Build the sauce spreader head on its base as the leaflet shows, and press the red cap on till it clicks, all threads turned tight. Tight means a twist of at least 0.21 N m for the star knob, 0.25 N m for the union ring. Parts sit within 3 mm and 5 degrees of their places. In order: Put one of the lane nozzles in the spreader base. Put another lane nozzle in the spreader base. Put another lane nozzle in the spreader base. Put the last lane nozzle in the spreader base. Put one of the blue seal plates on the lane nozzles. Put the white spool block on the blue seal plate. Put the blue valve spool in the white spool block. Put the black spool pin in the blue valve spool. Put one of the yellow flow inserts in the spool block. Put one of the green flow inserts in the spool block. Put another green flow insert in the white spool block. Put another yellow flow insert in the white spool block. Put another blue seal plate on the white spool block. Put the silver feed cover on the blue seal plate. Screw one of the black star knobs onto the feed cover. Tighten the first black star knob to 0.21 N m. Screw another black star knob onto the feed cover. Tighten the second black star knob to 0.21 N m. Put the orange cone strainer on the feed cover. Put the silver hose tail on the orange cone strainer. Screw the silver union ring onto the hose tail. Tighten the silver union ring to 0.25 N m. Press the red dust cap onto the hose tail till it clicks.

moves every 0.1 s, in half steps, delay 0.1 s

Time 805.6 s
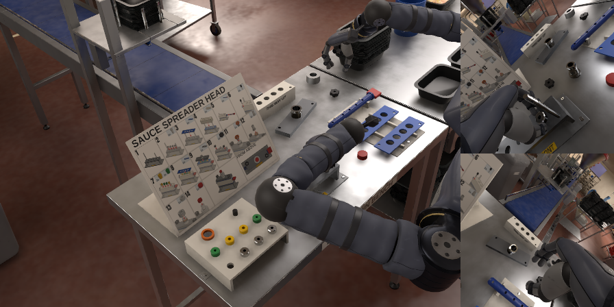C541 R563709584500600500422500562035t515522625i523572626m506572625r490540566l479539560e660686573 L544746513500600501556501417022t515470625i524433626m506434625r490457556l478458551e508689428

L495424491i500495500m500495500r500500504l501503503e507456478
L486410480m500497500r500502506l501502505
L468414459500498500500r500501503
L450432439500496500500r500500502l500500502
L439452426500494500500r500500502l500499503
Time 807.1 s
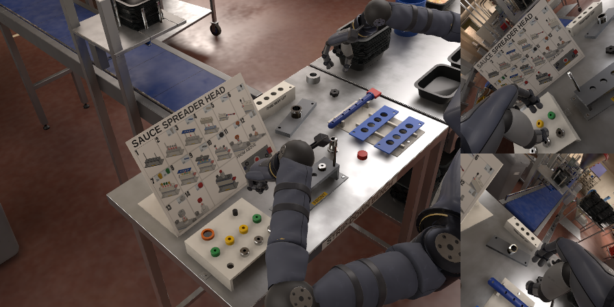C541 R563709583500600500422500562035t515522625i523572626m506572625r490540566l479539560e660686572 L504722465500600501565501424036t515479625i524428626m506428625r490460566l479461559e510692367

L436540423500494500500
L442554430500496500500
L453566441500496500500
L469566462
L486556484
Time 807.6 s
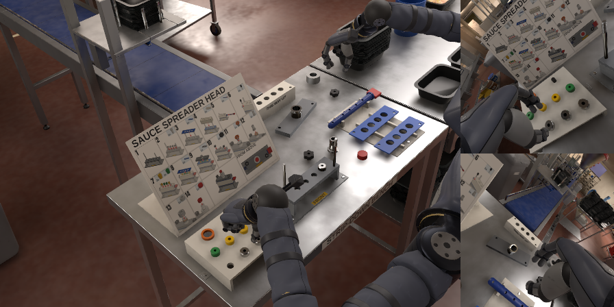C541 R563709583500600500422500562035t515522625i523572626m506572625r490540566l479539560e660686573 L488737444500600500569500427036t515479625i524428626m506428625r490460566l479461559e519703349

L497532497
L500510500
hold
hold
L500508500
L500516500
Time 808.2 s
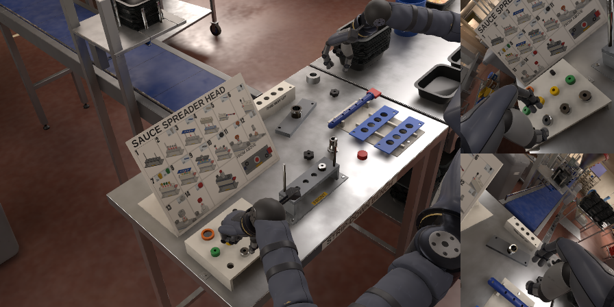C541 R563709583500600500422500562035t515522625i523572626m506572625r490540566l479539560e660686573 L487743443500600500569500427036t515479625i524428626m506428625r490460566l479461559e521706347

L500524500e503500497
L500528500e502498499
L499524498
L501520497
L502512499
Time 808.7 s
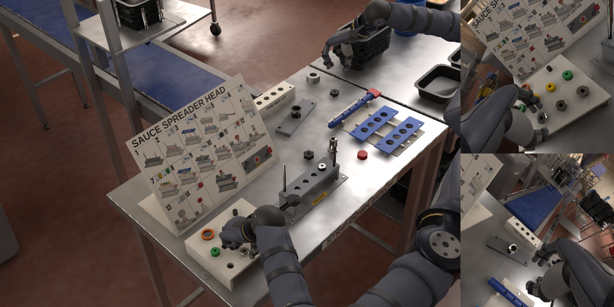C541 R563709583500600500422500562035t515522625i523572626m506572625r490540566l479539560e660686572 L487748443500600500569500427036t515479625i524428626m506428625r490460566l479461559e521706346

L500504500
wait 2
Lt500495500i500505500m500504500
Lt500494500i500506500m500505500
Lt500494500i500506500m500505500
Lt500493500i500506500m500505500
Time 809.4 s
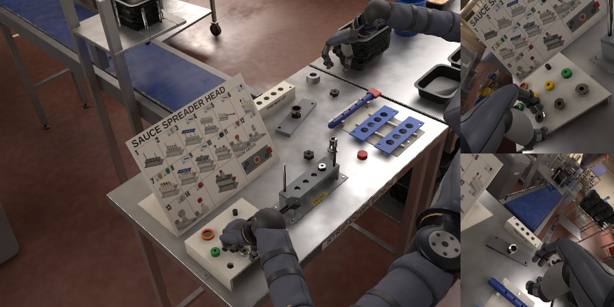C541 R563709583500600500422500562035t515522625i523572626m506572625r490540566l479539560e660686573 L487750443500600500569500427030t515477625i524432626m506431625r490460566l479461559e521706346

Lt500493499i500507499m500505500
Lt500494500i499507500m500505500
Lt500494500i499501500m500505500
Lt501496499i499503499m500501499
Lt501491497i499506498m500503498r500500498l500500499
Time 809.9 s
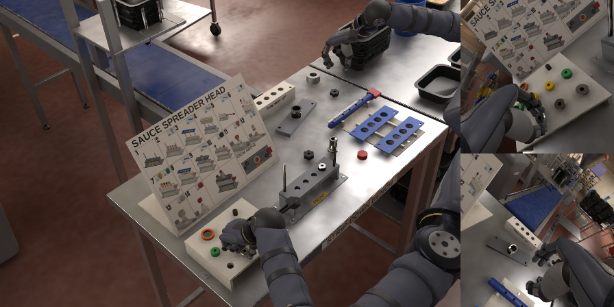C541 R563709584500600500422500562035t515522625i523572626m506572625r490540566l479539560e660686572 L487750443500600500569500427018t515470625i524436626m506437626r490460566l479461559e521706346

Lt501488495i499509497m500506497r500500497l500500497
L500498500t501490497i499507498m500505498
L500478500r500500497l501500497
L503454501r500500497
L510432511l501499498
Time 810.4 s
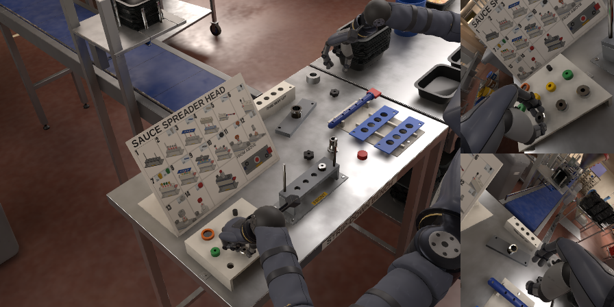C541 R563710584500600500422500562035t515522625i523572626m506572625r490540566l479539560e660686572 L486747443500600500569500427017t515469624i524437626m506437625r490460562l479461556e521706346

L522422526r500500497l500500498
L537428548t501488497i498507498l500500498
L549444563t501487496i498508497m500505498r500499497l500500498
L556454571t502486496m500506498l500499498e463456569
L559460574
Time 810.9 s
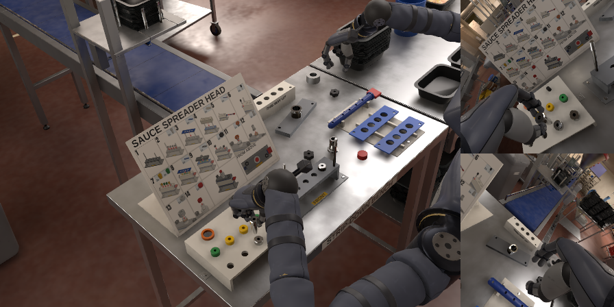C541 R563709583500600500422500562035t515522625i523572626m506572625r490540566l479539560e660686573 L495730454500600500569500427017t514469624i524437626m506437625r490459558l479460553e515700355

L562464575r499499499l500499499
L562468575l500499499
L560470578
L560474578t501486496r500499499e486454595
L562480577e494452594
